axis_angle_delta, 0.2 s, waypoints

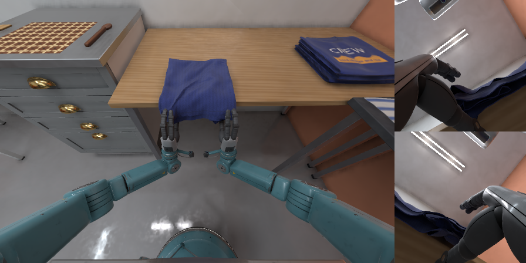R 563 -97 771, 81 11 57, -56 -8 82, 96, tips 15 -11 123, 21 103 125, 4 106 125. L 563 84 771, 81 -12 57, 57 -7 -82, 96, tips 16 12 123, 21 -104 125, 4 -106 126. Base. Head 0 55. Camera 253 0 1118, 57 0 -82, 0 -100 0

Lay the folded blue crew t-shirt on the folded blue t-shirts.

right position: 0.2 0.0 0.3; gripper: 8.5; thumb: 0.0 1.0 0.1; index: 0.0 -0.4 0.1; middle: 0.0 -0.6 0.0
left position: 0.2 0.0 0.3; gripper: 9.1; thumb: 0.0 -0.6 0.2; index: 0.0 0.7 0.1; middle: 0.0 0.4 0.0
base: 0.0 0.0 0.0
